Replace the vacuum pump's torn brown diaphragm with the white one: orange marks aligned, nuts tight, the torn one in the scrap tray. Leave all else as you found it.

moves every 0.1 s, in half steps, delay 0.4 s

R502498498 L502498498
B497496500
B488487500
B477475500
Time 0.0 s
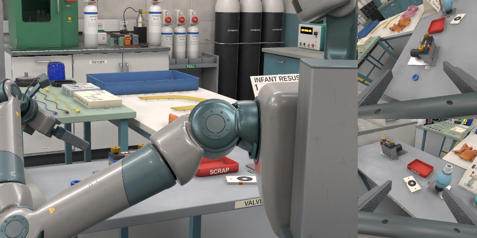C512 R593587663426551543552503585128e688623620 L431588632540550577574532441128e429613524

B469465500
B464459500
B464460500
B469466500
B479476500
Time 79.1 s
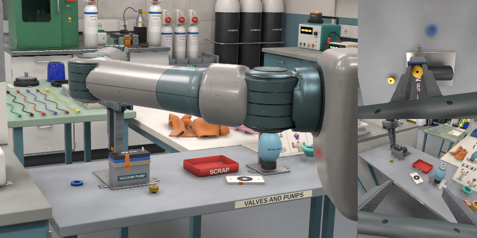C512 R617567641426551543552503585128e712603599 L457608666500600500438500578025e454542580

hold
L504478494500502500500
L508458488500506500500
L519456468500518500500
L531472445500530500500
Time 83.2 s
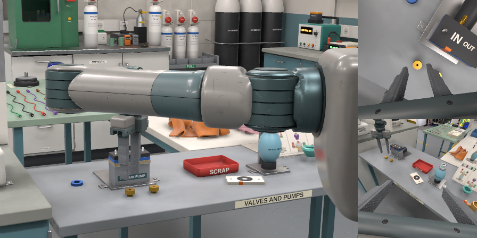C512 R617567641426551543552503585128e712604599 L470619644500600500546500589046e445545562

L501470536532528527540
L501476538537524529540
L501478540539522529540
L501478538538522527540
L503476538538522527538
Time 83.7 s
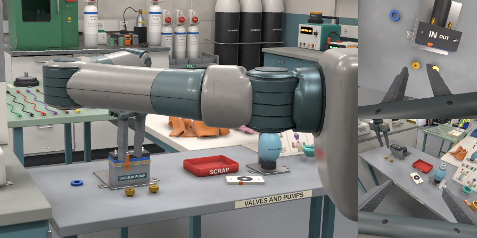C512 R617567641426551543552503585128e712604599 L469608647493599511570497572048e445542560

L505474538538522527500
L505474540538522527500
L505474538539522529500
L505474538538522527500
L507476532534520523500
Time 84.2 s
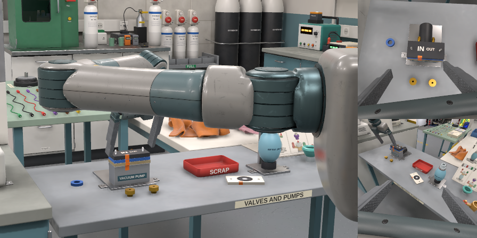C512 R617567641426551543552503585128e712604599 L469604655477590538581496559128e443543556

L506480524526516520500
L504486514518510512500e498498496
hold
L502494502504502502500
hold
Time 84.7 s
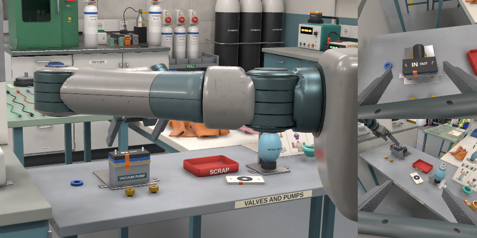C512 R617567641426551543552503585128e712604599 L470599663469572562589499545128e442545552

hold
hold
L496518510
L492540522
L489560532
L485566534
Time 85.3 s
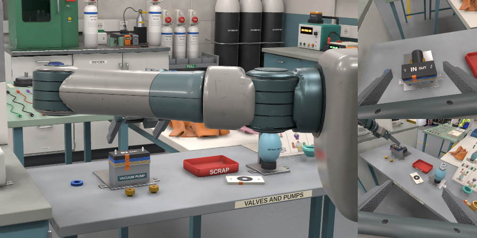C512 R617567641426551543552503585128e712604599 L470598665469567567591500543128e441544551

L487560530
L490550524
L494530514
hold
hold
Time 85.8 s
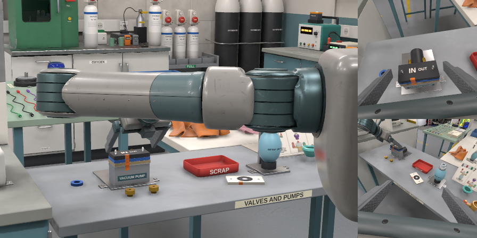C512 R617567641426551543552503585128e712604599 L467608670469567567590500543128e442546554

L502498498500500502460
L502498498500500502460
L502498498500500500460
L502498498500500500490
L500498498500500500490
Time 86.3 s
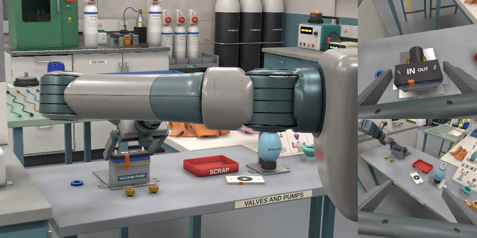C512 R617567641426551543552503585128e712604599 L466613673469567567590500543128e443549557

L500498498500500500490
hold
hold
L502498498
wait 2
L502474498
L502450498
L502426500
L498418498
L480426502
L452440507
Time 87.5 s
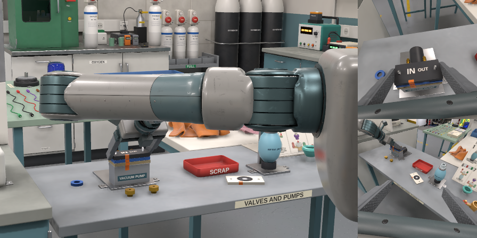C512 R617567641426551543552503585128e712604599 L466613672468567567591500543109e443549557

L414462515e492484478
L384482520
L366494524502498502500
L358502524
L358510524
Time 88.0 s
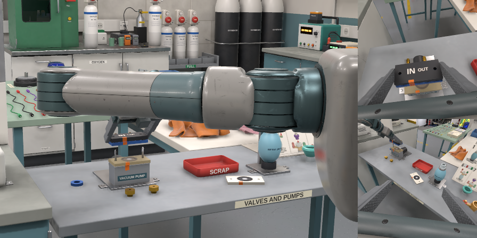C512 R618567641426551543552503585128e712604599 L463599673469567567590500543109e442545554

L358518524
L364538522502498500500
L376558520
L408588514e509516536
L440610509500498502500e513526542
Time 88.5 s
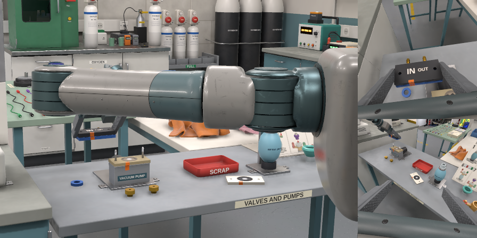C512 R617567641426551543552503585128e712604599 L438598678468567567590500543109e441544550

Re502498500 L472622502
L490618500
L500598498
L502570496
L504540496
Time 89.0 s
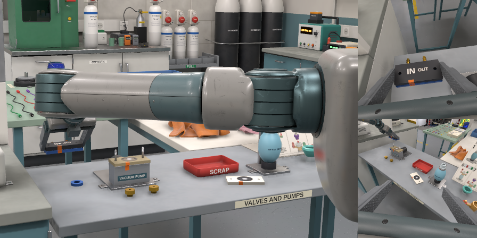C512 R617568641426551543552503585128e712604599 L415612682468567567590499544109e442547554

L504518496500500500517
hold
hold
hold
hold
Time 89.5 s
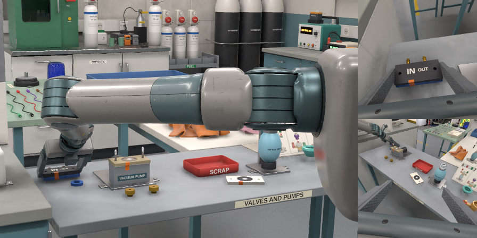C512 R617567641426551543552503585128e712603599 L413631682467567567590500544109e444552559

hold
L502496498
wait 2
L502460498
L502422498
L502380498
L504360498
L508354498500504500500
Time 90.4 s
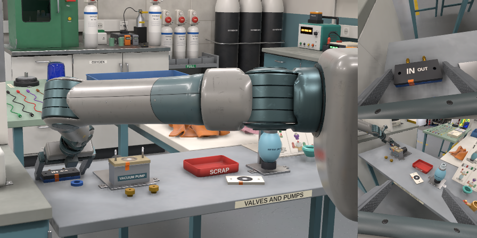C512 R617567641426551543552503585128e712603599 L413632682467567567590500544126e445553559

L514360496500512500500
L528396494500526500500
L544438491500538500500
L554474489500546500500
L558492489500550500460
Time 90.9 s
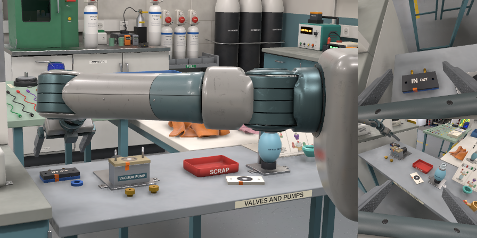C512 R617567641426551543552503585128e712603599 L413611682467567567590500544126e443547554

L558498487500552500460
L560498485500554500471
L560498485498554500500
L560498483498554500500
L560498483500554500500
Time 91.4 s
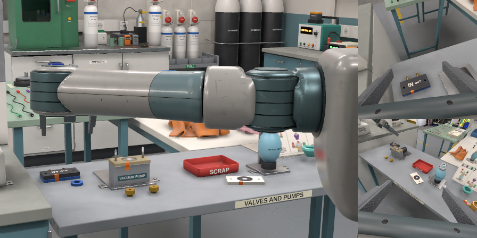C512 R617567641426551543552503585128e712603599 L421599681484567572598500521109e441544547

L560500481500554500500
L560498481500554500500
L560498481500554500500
L560498481500552500500
L560500481500552500500
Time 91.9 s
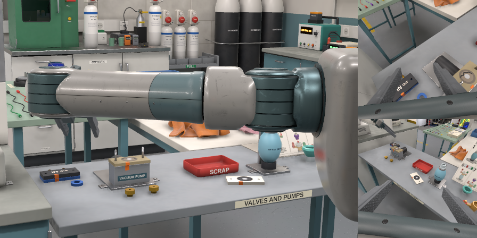C512 R617567641426551543552503585128e712603599 L433599678511568572599500484080e440545546

L560500479500552500500e511502546
L558500477498554502500
L558498477498554502500
L556498477498554502500
L556498477500552500500
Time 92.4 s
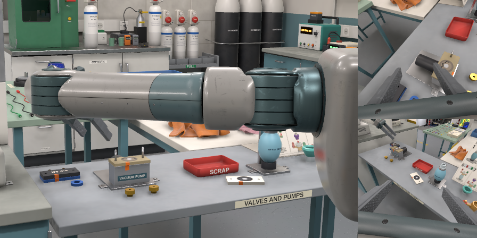C512 R617567641426551543552503585128e712603599 L444600675536568563587500450080e441546550

L552500475500550500500
L546500477500544500500
L538498481498536500500
hold
L514498492500512500500
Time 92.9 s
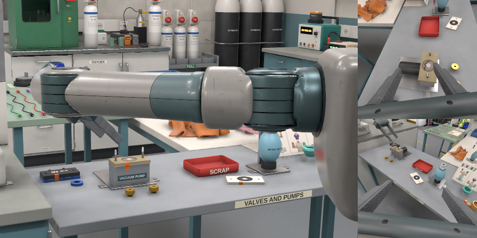C512 R617567641426551543552503585128e712603599 L455600671556569545562500422080e444547559

hold
hold
L502496498
hold
L508508502
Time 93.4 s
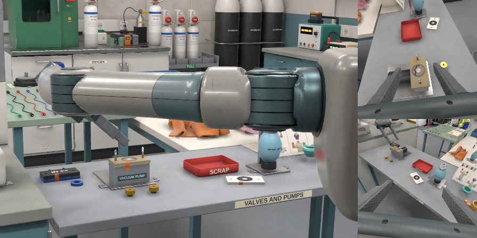C512 R617567641426551543552503585128e712603599 L462600668565569531543500410080e447548567

L518530506
L528552512498500502500
L534566513
L534564515
L530556511
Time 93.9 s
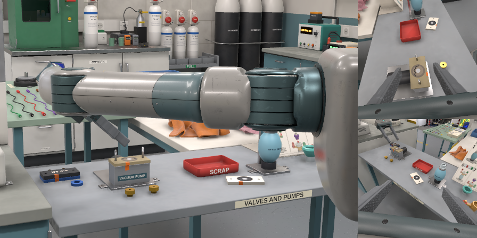C512 R617567641426551543552503585128e712603599 L462601668565569531542500409080e447548567

L522540510
L514522504
hold
hold
L502498498500498500460
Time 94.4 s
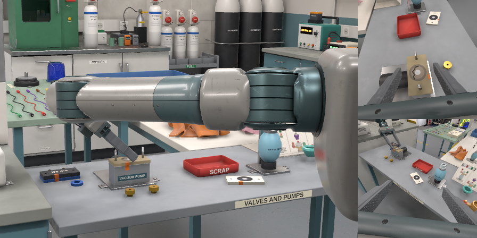C512 R617567641426551543552503585128e712603599 L468613671565570530542500409080e449552570

L502496498500498500460
L502496498500500500460
L502496498500500500490
L502496498500500500490
L502496498500500500490
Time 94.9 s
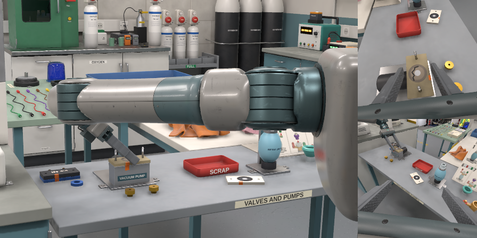C512 R617567641426551543552503585128e712603599 L469616672565570530543500410057e450554570

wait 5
L502474498
L502452498
L502432498
L502426498
L504422498
L510426502e500470500
L538444519
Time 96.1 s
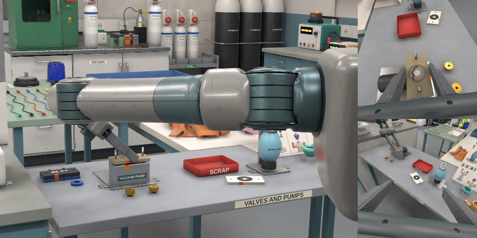C512 R617567641426551543552503585128e712603599 L469614672565570530543499410057e449553570

L571468537500498500500
L599490554
L613504562
L617510566502498500500
L619512566
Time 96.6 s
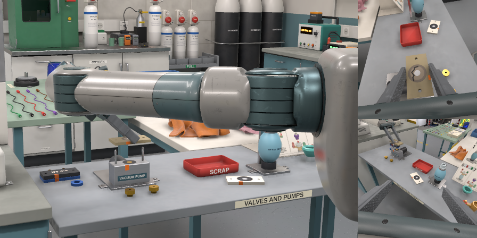C512 R617567641426551543552503585128e712603599 L470599672565570530543500410057e448547569

L619512566
L619512566502496500500e547506571
L619512566e551502571
L617512564500496500500
L605510556
